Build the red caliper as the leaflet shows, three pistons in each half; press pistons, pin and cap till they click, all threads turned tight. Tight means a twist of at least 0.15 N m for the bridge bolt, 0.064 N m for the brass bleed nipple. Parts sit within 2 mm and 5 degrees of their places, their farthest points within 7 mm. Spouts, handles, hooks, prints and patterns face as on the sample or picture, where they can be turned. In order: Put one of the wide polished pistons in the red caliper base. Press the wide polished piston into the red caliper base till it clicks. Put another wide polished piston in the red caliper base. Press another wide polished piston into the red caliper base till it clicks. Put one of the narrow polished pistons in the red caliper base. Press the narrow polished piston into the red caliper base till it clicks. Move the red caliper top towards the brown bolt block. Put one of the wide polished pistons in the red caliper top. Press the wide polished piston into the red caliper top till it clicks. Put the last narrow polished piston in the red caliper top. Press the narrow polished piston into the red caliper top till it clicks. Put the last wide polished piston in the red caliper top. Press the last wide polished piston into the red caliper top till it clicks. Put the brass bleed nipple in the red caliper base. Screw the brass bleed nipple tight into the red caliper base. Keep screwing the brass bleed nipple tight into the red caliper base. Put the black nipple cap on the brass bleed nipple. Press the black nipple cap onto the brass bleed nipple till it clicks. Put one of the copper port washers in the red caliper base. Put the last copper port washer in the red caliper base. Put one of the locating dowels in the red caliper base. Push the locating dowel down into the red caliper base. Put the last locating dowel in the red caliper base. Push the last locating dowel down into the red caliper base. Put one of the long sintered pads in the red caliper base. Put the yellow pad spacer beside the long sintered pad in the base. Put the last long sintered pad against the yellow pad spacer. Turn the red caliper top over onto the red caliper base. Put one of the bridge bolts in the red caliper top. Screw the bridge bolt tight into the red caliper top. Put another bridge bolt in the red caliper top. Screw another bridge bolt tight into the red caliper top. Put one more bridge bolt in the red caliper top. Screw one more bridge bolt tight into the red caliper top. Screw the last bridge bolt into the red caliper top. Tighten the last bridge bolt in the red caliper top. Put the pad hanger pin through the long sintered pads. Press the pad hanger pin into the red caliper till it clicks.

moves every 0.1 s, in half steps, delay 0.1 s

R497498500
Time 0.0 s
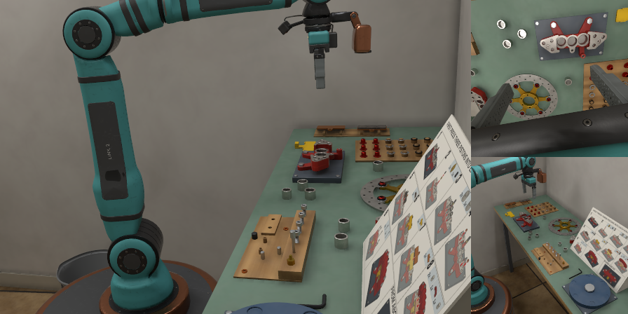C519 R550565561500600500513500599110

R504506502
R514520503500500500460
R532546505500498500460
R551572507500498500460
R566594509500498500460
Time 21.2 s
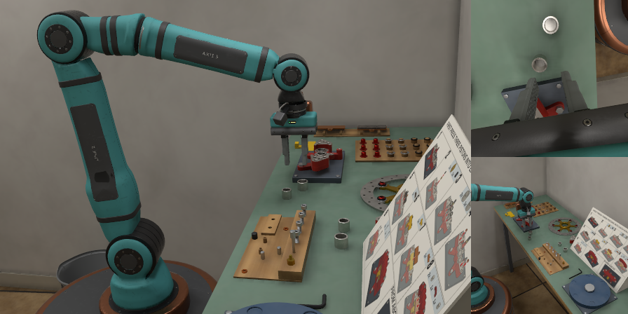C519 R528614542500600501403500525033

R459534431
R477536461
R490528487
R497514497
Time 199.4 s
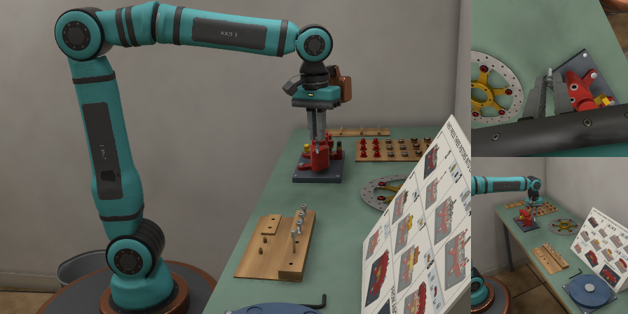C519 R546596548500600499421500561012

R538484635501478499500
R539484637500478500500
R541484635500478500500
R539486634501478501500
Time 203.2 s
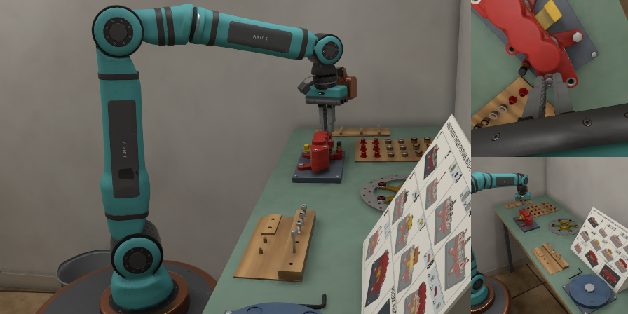C519 R560607592502600499427502569021

R496500498
R492496494501500501500
R489496491503500503500
R493498490
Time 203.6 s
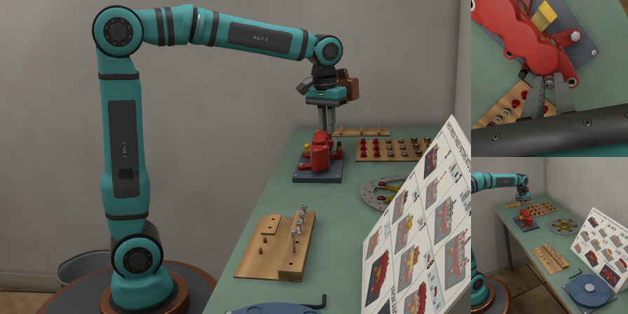C519 R559607592501600500428501570015

R500498494
R513498502
R522498512
R517498517
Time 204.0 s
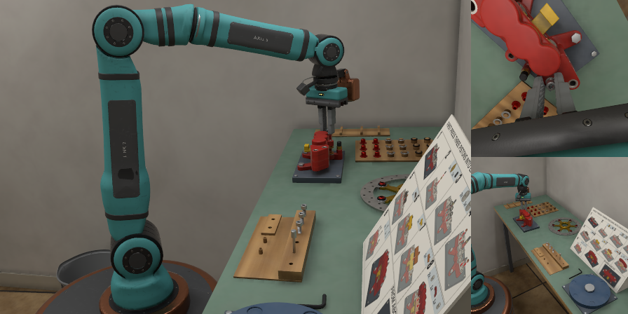C519 R560608592500600500428500570016

R503498514
R483498502
R471496489
R481496483
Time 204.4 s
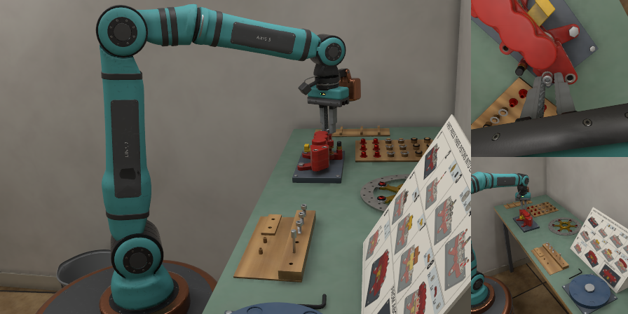C519 R560608593500600500429500570016

R493496484
R513496496
R524498508
R518498516
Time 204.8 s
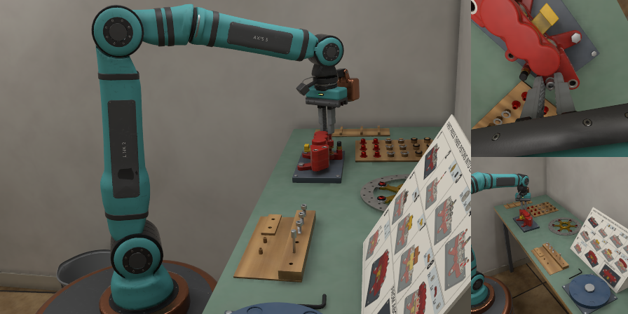C519 R560607592500600500428500570016

R503498514
R483498502
R471496489
R479496481500500500500
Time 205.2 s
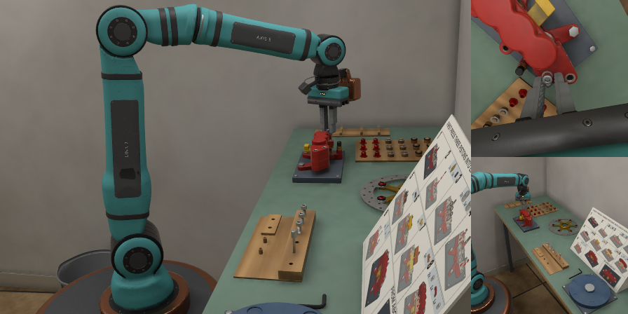C519 R560608593500600500429500570016

R493496484
R513496496
R525498509
R518498516
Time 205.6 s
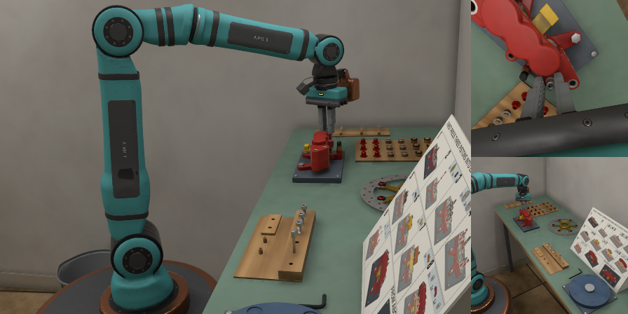C519 R560607592500600500428500570016

R503498514
R483498502
R472498491
R479496481
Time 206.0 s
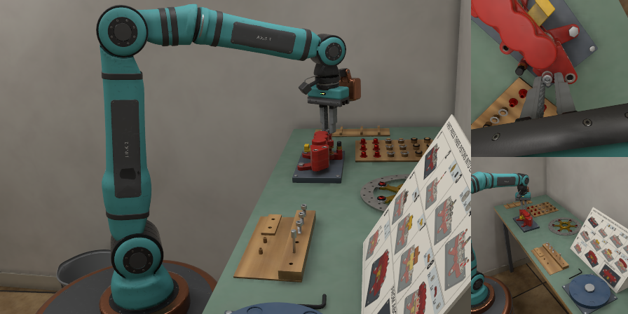C519 R560608593500600500428500570016

R493496484
R513496496
R525498509
R518498516
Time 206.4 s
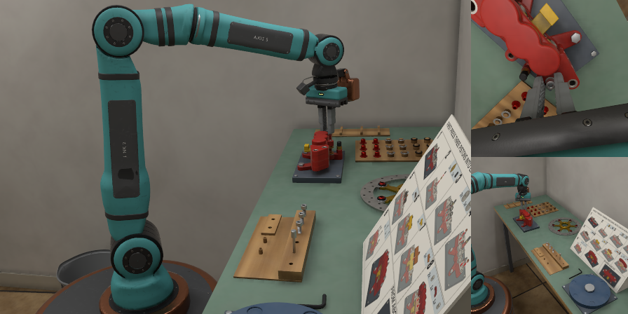C519 R560607592500600500428500570016

R503498514
R483498502
R471498489
R479496481
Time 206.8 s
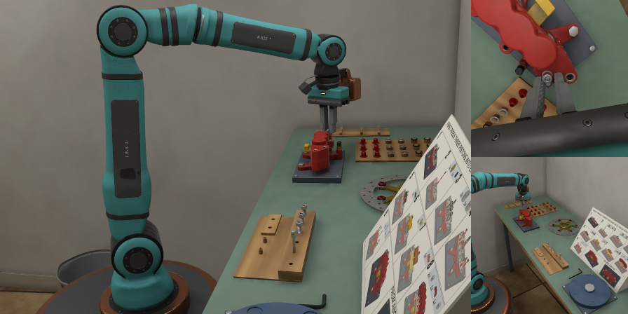C519 R560608593500600500428500570016

R492496483
R513496496
R524498508
R519500515
